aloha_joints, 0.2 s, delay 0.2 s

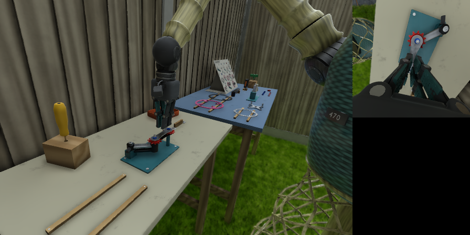R joints 140 23 25 119 -54 -41 -7, 636 -162 117, 0 0 -100, 86 -52 0, 7. Torso joints 594. Camera 609 415 369, -2 -93 -38, -100 0 6
[2.441, 0.395, 0.429, 2.084, -0.945, -0.721, -0.114, 0.06, 0.594]

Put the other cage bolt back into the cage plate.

[2.443, 0.400, 0.412, 2.098, -0.958, -0.706, -0.113, 0.00, 0.594]
